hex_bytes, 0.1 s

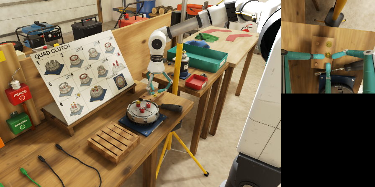R 76 585 882, 0 100 -1, 48 -1 -88, 25, tips 0 -19 167, 17 10 168, -16 10 167. Base. Camera 591, 0 54 84, 100 0 0

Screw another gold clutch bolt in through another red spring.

800800800800800800DAB800800800800800800800800800800800800
